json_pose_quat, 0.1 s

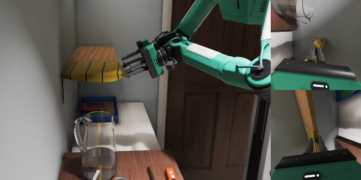R 549 -73 359, 92 -1 -40, -40 -1 -92, 19. L 556 128 362, 91 0 -40, 40 0 91, 8. Base. Camera 639 1175 618, -10 -95 -30, -99 10 2
{"right": {"position": [0.549, -0.073, 0.359], "rotation": [0.384, -0.592, 0.592, -0.390], "gripper": 0.019}, "left": {"position": [0.556, 0.128, 0.362], "rotation": [0.387, 0.591, 0.594, 0.385], "gripper": 0.008}, "base": [0.000, 0.000, 0.000]}

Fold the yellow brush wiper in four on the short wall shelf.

{"right": {"position": [0.550, -0.073, 0.359], "rotation": [0.383, -0.593, 0.592, -0.389], "gripper": 0.015}, "left": {"position": [0.555, 0.128, 0.362]}}
